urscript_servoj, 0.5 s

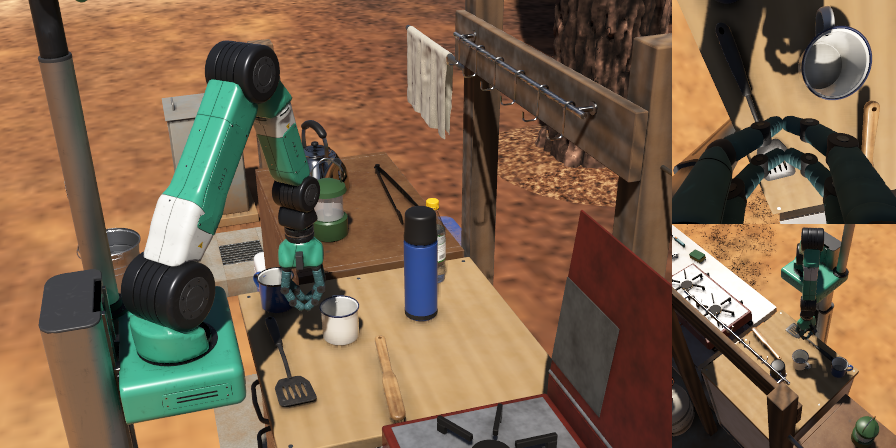R joints -44 33 130 0 17 58, 328 254 143, 0 0 -100, 97 -25 0, 0, tips 18 -8 147, 18 6 147, -18 7 147, -18 -7 147. Torso joints 977. Camera 89 -1239 1072, 18 88 -45, 97 -23 -5
servoj([-0.7592, 0.5827, 2.2622, 0.0027, 0.2940, 1.0123])
rq_move(255)
set_thumb([0.018, -0.008, 0.147])
set_index([0.018, 0.006, 0.147])
set_middle([-0.018, 0.007, 0.147])
set_ring([-0.018, -0.007, 0.147])
set_torso([0.977])

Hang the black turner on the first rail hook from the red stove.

servoj([-0.8375, 0.6046, 2.2375, 0.0014, 0.2971, 1.0079])
rq_move(175)
set_thumb([0.018, -0.029, 0.147])
set_index([0.018, 0.031, 0.147])
set_middle([-0.018, 0.031, 0.147])
set_ring([-0.018, -0.031, 0.147])
